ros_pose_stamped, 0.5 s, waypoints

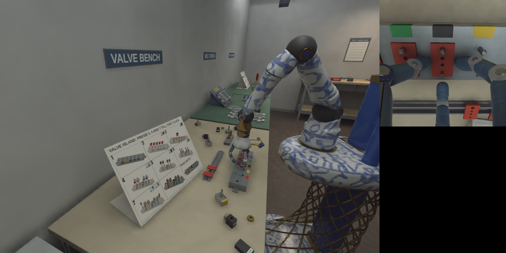R 415 1 47, 0 1 -100, 76 65 1, 38, tips 0 -28 146, 24 14 146, -23 13 146. Base. Camera 632 798 565, 5 -92 -38, -100 -6 1
pose: {position: {x: 0.4148, y: 0.0010, z: 0.0467}, orientation: {x: -0.416, y: -0.910, z: -0.004, w: 0.002}}
gripper: {position: 0.0384}
thumb: {thumb_x: 0.0000, thumb_y: -0.0277, thumb_z: 0.1461}
index: {index_x: 0.0239, index_y: 0.0142, index_z: 0.1461}
middle: {middle_x: -0.0227, middle_y: 0.0129, middle_z: 0.1457}
base: {forward: 0.0000, left: 0.0000, turn_left: 0.000}

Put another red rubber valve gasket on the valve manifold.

pose: {position: {x: 0.4506, y: 0.0037, z: 0.0710}, orientation: {x: -0.422, y: -0.907, z: -0.001, w: 0.000}}
gripper: {position: 0.0411}
thumb: {thumb_x: 0.0000, thumb_y: -0.0287, thumb_z: 0.1461}
index: {index_x: 0.0237, index_y: 0.0142, index_z: 0.1461}
middle: {middle_x: -0.0251, middle_y: 0.0141, middle_z: 0.1468}
base: {forward: 0.0004, left: 0.0000, turn_left: 0.000}
